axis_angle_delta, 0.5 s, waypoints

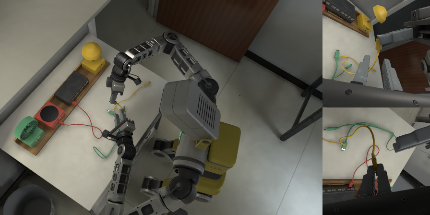R 440 -92 223, 7 48 -88, -37 83 42, 7. L 391 -40 214, 43 -84 -33, -49 -52 70, 26. Base. Camera 214 473 1516, 0 -42 -91, -96 -27 12

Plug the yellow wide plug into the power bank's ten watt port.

right position: -0.1 -2.1 -1.6; rotation: 0.43 0.21 -0.88 21.4; gripper: 0.0
left position: 0.7 -1.9 -1.1; rotation: -0.37 -0.93 -0.03 1.0
base: 0.0 0.0 0.0
